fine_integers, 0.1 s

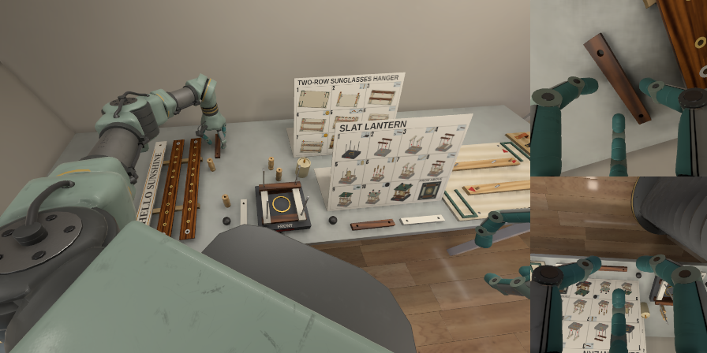R 297 -266 1117, 0 0 -100, -7 100 0, 48, tips 0 -32 147, 28 16 147, -28 16 147. L 572 471 832, 0 0 -100, -52 85 0, 56, tips 0 36 146, 31 -18 147, -30 -17 147. Base. Head 24 54. Camera 92 31 1426, 53 24 -81, 41 -91 0
29703,-26591,111697,1046,-31395,-9,4824,0,-3195,14677,2771,1636,14687,-2787,1619,14673,57208,47104,83240,8483,-30232,65,5560,0,3640,14640,3110,-1808,14653,-3039,-1743,14679,0,0,0,4262,9416

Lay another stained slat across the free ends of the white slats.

29695,-26571,111707,1045,-31393,-31,4817,0,-3273,14736,2801,1646,14695,-2792,1635,14697,57167,47069,81722,8485,-30241,74,4618,0,3132,14640,2704,-1505,14653,-2535,-1441,14680,3,-13,-2,4261,9416
